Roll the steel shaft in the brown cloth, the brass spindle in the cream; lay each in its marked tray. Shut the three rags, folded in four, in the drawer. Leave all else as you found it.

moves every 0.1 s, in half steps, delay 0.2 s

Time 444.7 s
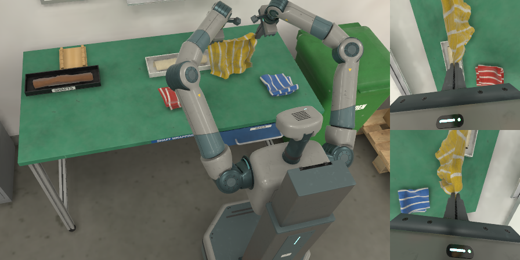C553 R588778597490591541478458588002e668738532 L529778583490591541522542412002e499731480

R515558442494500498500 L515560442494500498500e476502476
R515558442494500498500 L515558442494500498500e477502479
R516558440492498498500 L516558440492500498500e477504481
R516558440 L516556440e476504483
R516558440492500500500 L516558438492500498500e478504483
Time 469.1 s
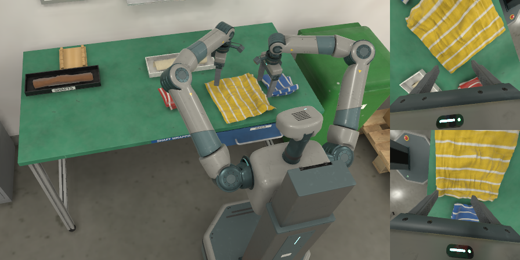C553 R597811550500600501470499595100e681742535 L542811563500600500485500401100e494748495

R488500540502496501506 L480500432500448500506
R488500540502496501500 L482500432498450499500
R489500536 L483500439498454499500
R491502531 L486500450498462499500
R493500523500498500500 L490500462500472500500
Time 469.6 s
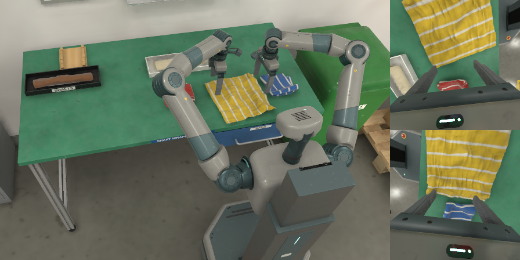C553 R594812559500600501467499594112e677745538 L538812550500600500522500402113e486742482

L495498476500484500500
R500498506500500500503 L498498487500492500503
R502498501502500501500
hold
hold
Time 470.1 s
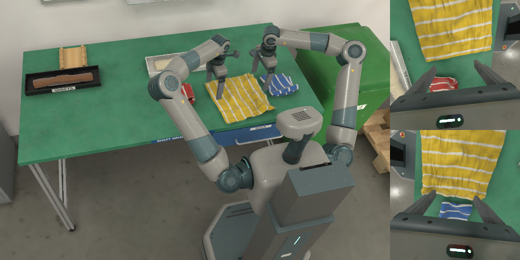C553 R593812562500600500466500594115e675746539 L537812545500600500534500406116e484741477

hold
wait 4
L504498499
R502498499
hold
hold
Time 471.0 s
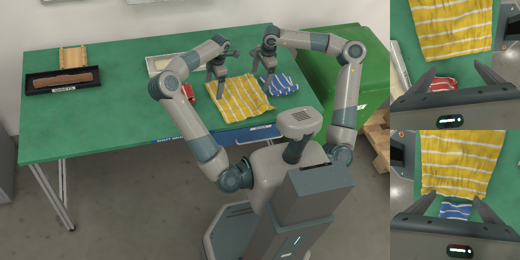C553 R593812562500600501466499594115e676746539 L537812545500600500534500406116e484741478

hold
hold
R504508499500500500496 L506510500500500500495e506498508
R506520502500500500487 L512522501500500500486
R510542507 L520542504500502500500
R514558510500502500491 L527556506500502500491
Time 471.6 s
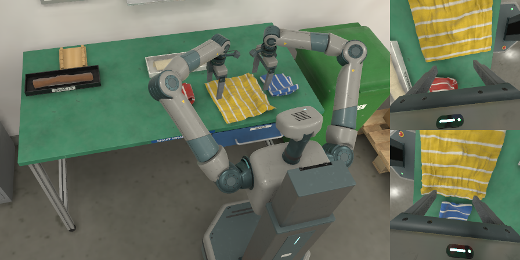C553 R594812562500600501466499594102e676746539 L537813545500600500534500406101e485741478

R517570513 L533570508
R519574514500502500497 L535572508500502500497
R516568511500502500500e509532517 L529568507e514520537
R512560508e506526514 L522560504e512518531
R506548502 L512548501
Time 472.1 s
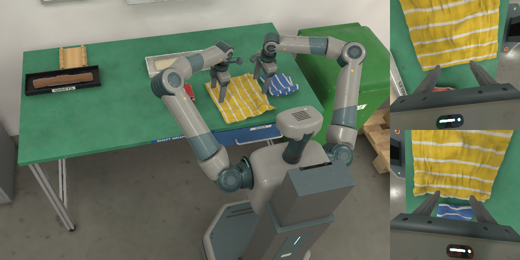C553 R596824564500600501467499594090e678751542 L543825547500600500533500406090e486743483

R504540499 L506540500
R501530498 L504528499
R501520498 L502520499
R501510498 L501512498
R501504498
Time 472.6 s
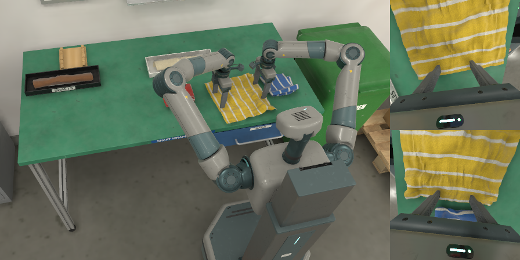C553 R597833565500600501468499595090e679755544 L545834547500600500533500406090e488746487

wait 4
R501500498
R501502498 L501502498
R501504498 L501504498
R501506498 L501506498
R501508498 L501506498
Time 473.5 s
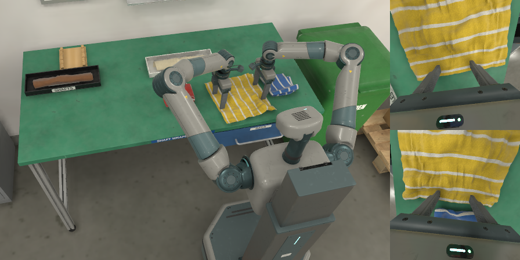C553 R597835565500600501468499595090e679756545 L545835547500600500533500406090e487746488

hold
hold
hold
R499506502502500501492 L500504500500502500492
R499504504 L499504504
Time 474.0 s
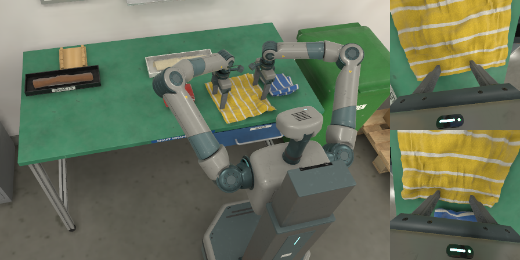C553 R597835565500600500468500595090e679756545 L545835547500600500533500406090e487747488

R498504508502500501492 L498504506500500500493
R497506512 L497504510
R497504512502500501493 L497504510500500500492
R497504512 L497504512
R497504512502500501492 L497504512500500500493
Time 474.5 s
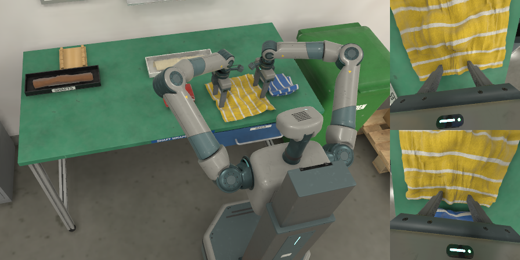C553 R597835566500600500468500595067e679756545 L544835548500600500533500405067e488747488

R497504512 L497502512
R497506512500500500493 L495504511500500500493
R497504512 L495504511
R497504512502500501493 L495504511500500500493
R496504513 L495504511
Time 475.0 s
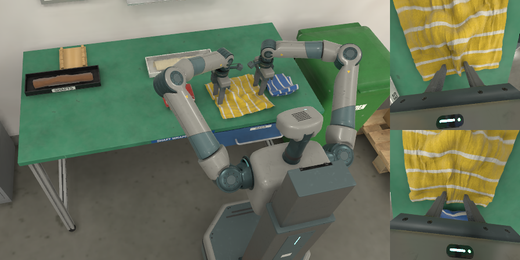C553 R596835568500600500468500595053e678757546 L544835551500600500533500405053e488748490

R497504512502500501492 L497504510500500500492
R497506512 L497504510
R497506510 L498504508
hold
hold
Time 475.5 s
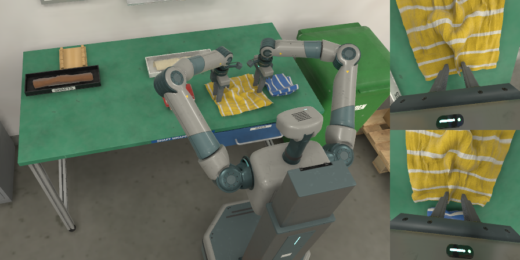C553 R595835571500600501468499595038e677758546 L543835553500600500533500405038e488749491

hold
hold
R500494500500500500497 L500494500500500500497
R500484500500500500490 L500484500500500500490
R501476498 L500476500
R501472496501500502492 L501472498502500499492
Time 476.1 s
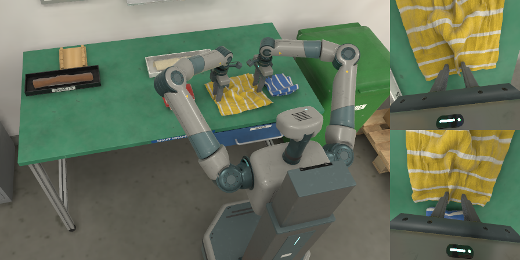C553 R595835571500600501468499595035e676758547 L543835553500600500533500405035e488749491

L501478496502500499493
R502490499500500500492 L499488498500500500492
R501498498500500500500 L501498498500500500492
R500502500500500500494 L500502500500500500488
R501502498500500500494 L501504498
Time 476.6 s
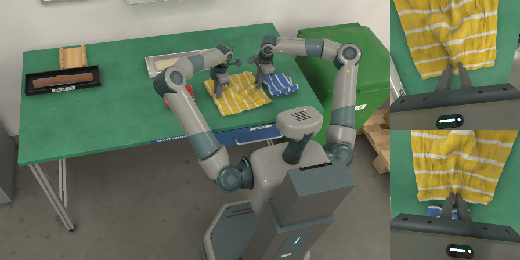C553 R595831571499600501468499595012e677757546 L543831553500600500533500405012e488748490

R501502498500500500495
R501502498 L501502498
R501502498 L501502498
R501502498
hold
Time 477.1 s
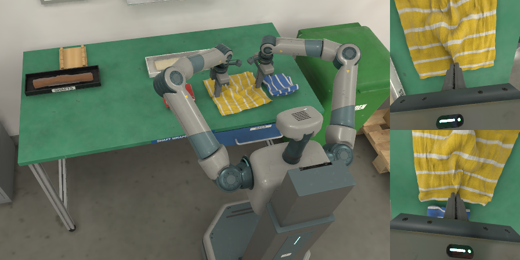C553 R595832571500600501468499595002e677757546 L543832553500600500533500405002e488748490

hold
hold
R500492500502500501500 L500494500
R500484500 L498486501502500501500
R499470502506502502500 L497470503504502501500
R498456501506502502500 L494456507506502502500
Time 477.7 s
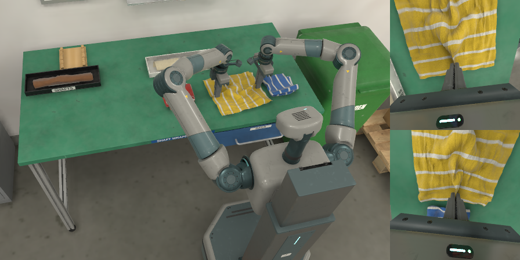C553 R595832571500600501468499595002e677757546 L543832553500600500533500405002e488748490

R497442503510504503500 L491442508510504503500e507478483
R496434505510504503500 L488432511512504503500
R493428508513504504500e494462477 L487428515513504504500
R492426512515504505500 L487428517515504505500
R488430519522504504500 L482430526519504506500
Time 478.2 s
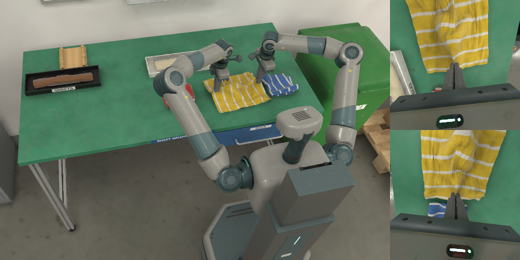C553 R595823572498600506470494595002e677753544 L541823555499600505531505405002e488745487

R484434527526504505500 L478434533525504507500
R479438537533504510500 L474438545533504510500
R474442545536504511500 L470442552538504511500
R473444548542506512500 L469444557542504512500e495482467
R471446550542506512500 L466446559542504512500e494484469
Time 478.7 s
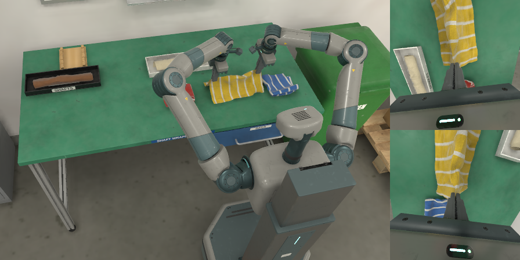C553 R591809578494597524473476593002e677745538 L536809563494597523527523407002e488739480

R474450547540504512500 L467450555540504512500
R475454543536504511500 L473454548536504511500
R482464532529502508500 L479464537529504508500
R487472523521502506500e495486488 L486472525521502506500
L492484514
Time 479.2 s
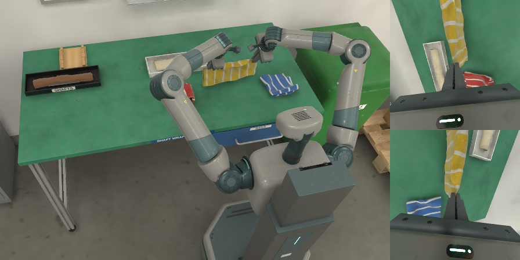C553 R586801587489588546478453585002e676741534 L531801572489589545523546414002e486737475

hold
R500496500504500501500
hold
hold
hold
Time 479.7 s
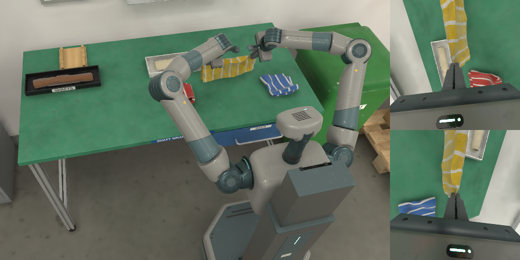C553 R585798589487584552480446582002e676739533 L529798575487585551521553418002e486737473

hold
hold
hold
hold
hold
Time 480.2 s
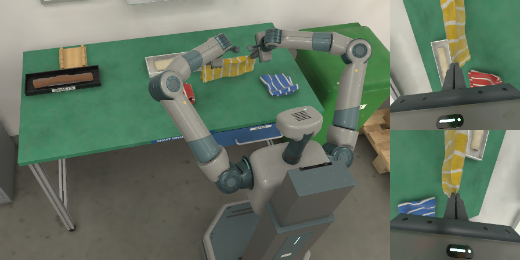C553 R585798589487584552480446582002e676739532 L529798575487585551521553418002e486737473

hold
hold
hold
hold
hold
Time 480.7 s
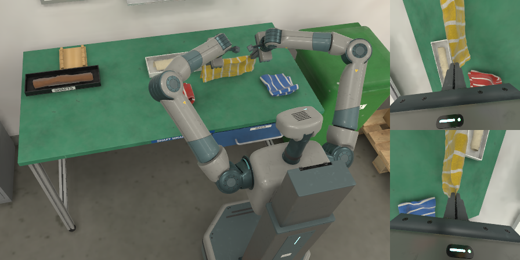C553 R585798589487584552480446582002e676739532 L529798575487585551521553418002e486737473

hold
hold
hold
hold
hold
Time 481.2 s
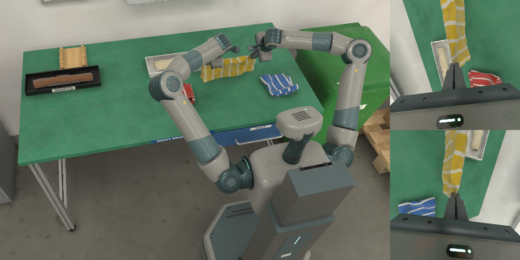C553 R585798589487584552480446582002e676739532 L529798575487585551521553418002e486737473

hold
hold
hold
R501498502504500501500 L502498501504500501500
R501500504508500502500 L501500504510500503500
R499502510515500505500 L497502512517500505500
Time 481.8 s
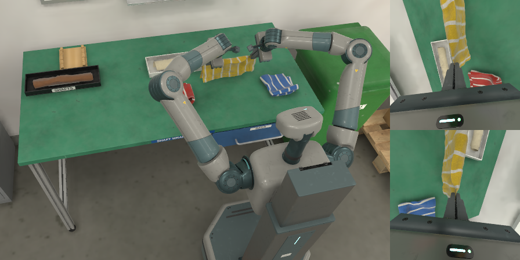C553 R585798589487584552480446582002e676739532 L529798575487585551521553418002e486737473

R497502518525500507500 L495504517525500507500
R495504524533500508500 L493506523533500508500
R494508527539500509500 L495508526539500509500e484512497
R495514526541500510500 L495512524541502510500e475526507
R494520521541500510500 L498518520541502510500e475532514
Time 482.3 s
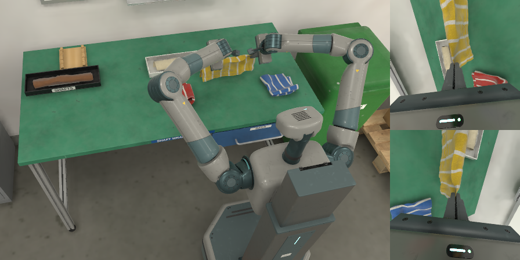C553 R584799592485578561482437575002e677738532 L528799578485578560519562424002e485737472

R495526511535500508500 L500526513535502508500
R498534499527500508500 L503534503527500506500
R502538486517500505500e492512512 L506538487518500503500
R507542477e493510510 L507540475510500503500
R510542467e493506508 L508542465504500501500
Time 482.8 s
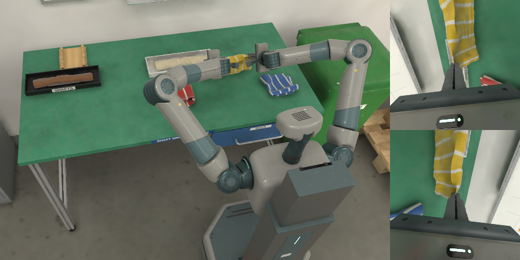C553 R583803596481559579486419557002e677739533 L527803582481560578515580442002e480741473

R512540460498500499500 L510540459498500499500
R513540456496500499500 L511540455496500499500
R514540454494500498500 L514540454494500498500
R512540451492500498500 L514540452492500500500
R512540451490500497500 L514540452490500499500e499502502
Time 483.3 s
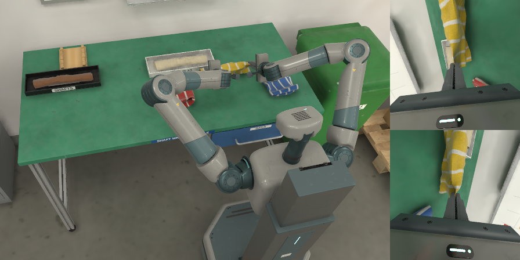C553 R585811590480556580487417555002e676740534 L529812576480557580514582445002e478744474

R513540450490500497500 L513540450490500499500
R513540450490500497500e493502502 L513538450490500497500
R513538450490500497500 L513538450490500497500
R513538450490500497500 L513538450490500497500
R513536450490500497500 L513536450490500497500e501502504
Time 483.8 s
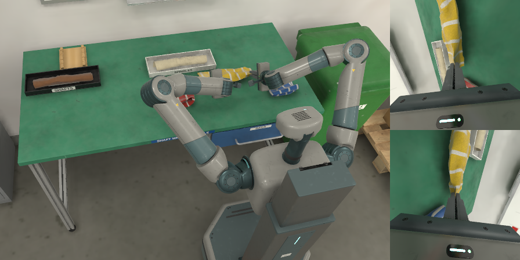C553 R587820581481561577486421559002e676741535 L531820567481561577515579440002e478745474

R515536448490500497500 L513534448490500497500e503500503
R515534448490500499500 L514532446490500499500e503498503
R515532448490500499500 L514532446490500497500e503500503
R512530451490500497500 L515530450490500497500
R510526457492500498500 L512526458492500498500
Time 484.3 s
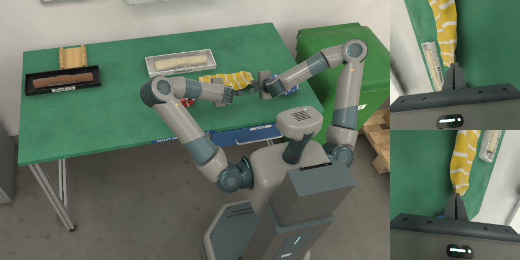C553 R589827571482566573484425564002e674741535 L534827557482566573516575436002e477745474

R508520465494500498500 L510518467494500498500
R507514475496500499500 L507512475494500500500
R505506485496500499500 L505506485
hold
R501500496 L501500496500500500500
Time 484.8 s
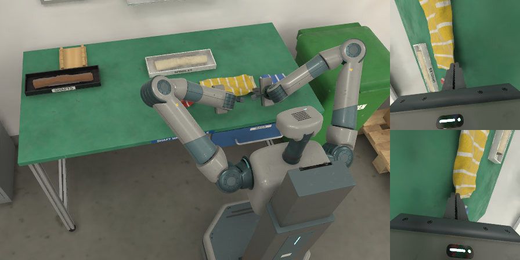C553 R591832563483570570483428568002e673742536 L536832549483571569517571432002e478745475

hold
hold
hold
R501496498500500500510 L501498498500500500510
R500496500500500500506 L502496501500500500507
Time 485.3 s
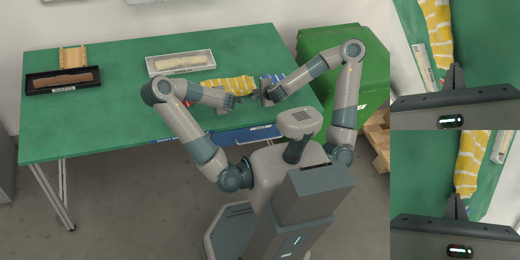C553 R591833563483570569483429568002e673742536 L536833549483571569517571431002e478745475

R500496500 L501494502
R501494502500500500503 L501494504498500499500
R501492504498500499500 L499492504498500499506
R501492504498500499504 L499490504498500499510
R499490502496500499500 L500490500496500499500
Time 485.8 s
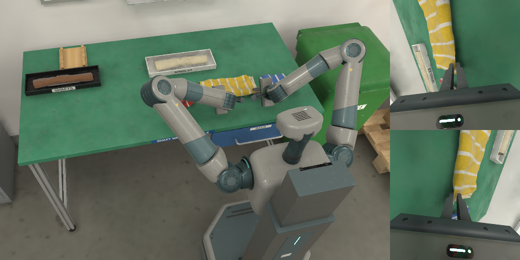C553 R591832563483571569483429568014e673742536 L536832549483571568517570431010e477745475

R501488498494500498500e509492490 L503488497494500498500
R503482490490500497500e514488487 L503484488490500497500
R505478483486500498500e520484483 L505478483487500496500
R507476475482500497500 L505474476482500497500
R508476473480500496500 L508474473480500496500
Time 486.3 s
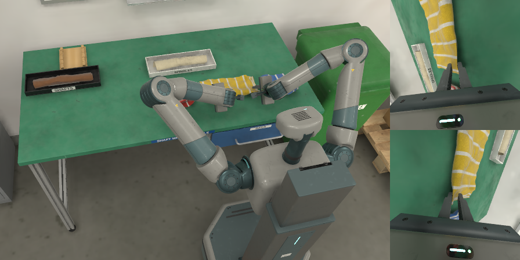C553 R591830563484573566482432571018e675740534 L536830549484574565518567428018e477743472

R507478475482500497500 L509478476483500495500e505482476
R504482478486500498500 L508480479487500496500
hold
R502492492496500499500
hold
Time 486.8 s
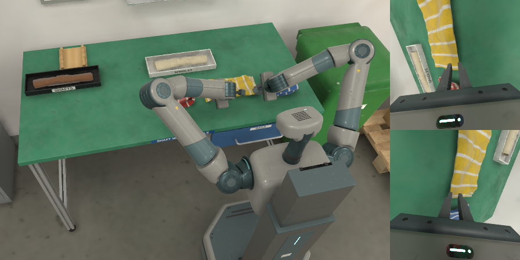C553 R592826559486580558481440578018e679738531 L537826545486581557520559422018e478740468

hold
hold
R498492499499498498503 L497492497498500499500
R496486501495494494507 L488484497494500498503
R491474504488488490500 L474470497488500497500
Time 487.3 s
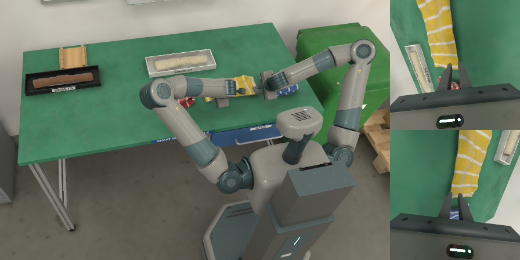C553 R592826558486581556481442579019e679738531 L537826544486582556520557421018e478740467

R486464504483482487508 L462458495482500497505
R479452506476474483500 L450444494476500495500
R477446508473470478506 L442436491473500494500
R472444511473466478500 L438434490473500492500
R470450510473462478506 L438438490475500493503e477512472
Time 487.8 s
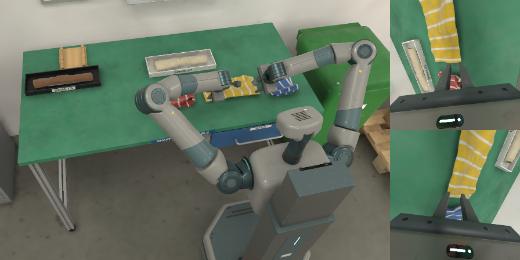C553 R590820560488587547468452582039e680738531 L531819544488587547521549415023e474741462

R468460509477458479500 L440448491479500494500e481510478
R469472507482456482505 L444458492484500497500
R467486507486452485500e464522525 L446470491490500499500
R464496508489450488505 L450478492494500500500
R464502508491450489500 L450484492496500501500
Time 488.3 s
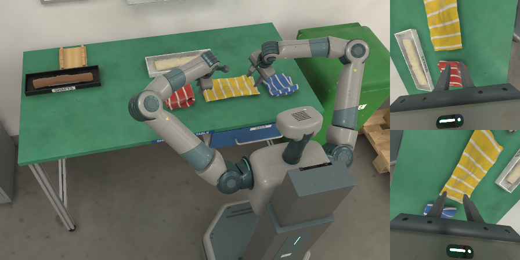C553 R583812562491596528439473574050e674742536 L518808542492594533523534409026e468744455

R464504508493450490504 L452486494496500499500
R464504508493450490500 L452488494
R464502508493448490505 L452488494496500499500
R465504506493448490500 L452486494
R465504506493448490505 L452486494496500501500
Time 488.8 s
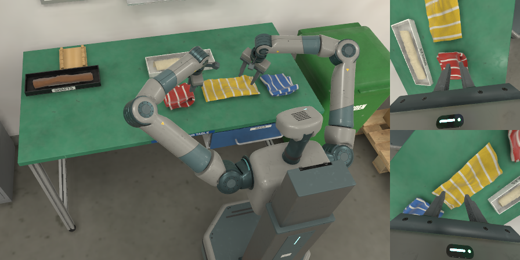C553 R576812564491598520417481553064e668746540 L509806541493595531523531408026e464747452

R466504509491450489500 L452486492
R464504508491450489505 L452488492496500501500
R466504509491450489500e444528515 L452488492
R465504506492448491505e442526512 L452488494
R467502507492448491500 L452488494498500499500
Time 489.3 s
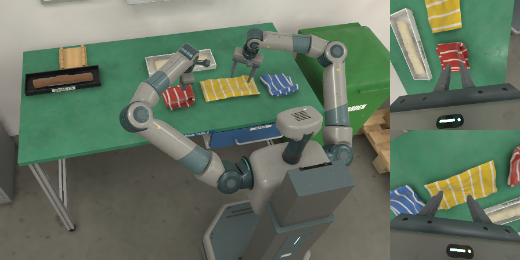C553 R568813566493599510402492519074e657753545 L498804540494596528523529407026e460751448

R467504507492450491504 L452486492496498499500
R471504508493454490500 L456488493
R473502507494460492500 L462488495
R480502505496468493500 L472490496498500501500
R487500502497476495500 L480492496
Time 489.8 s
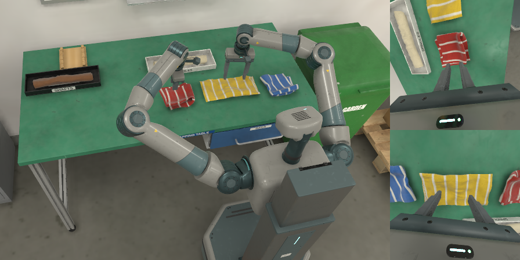C553 R562814567497600503401498489083e648757546 L489802539494596526524527407026e458754446

hold
L497496497
hold
hold
hold
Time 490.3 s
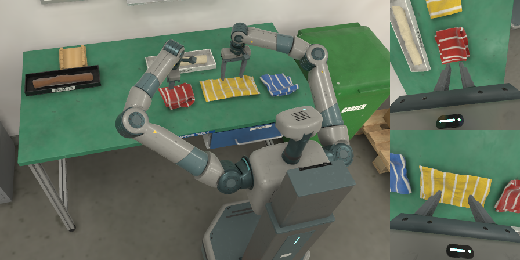C553 R560815568500600501403500476083e642760546 L486801539494597525523526406026e457755446

hold
R502510499
R502524499
R501548498500502500500
R501566496500504500500
R501574496
R501572496500504500500e504532516
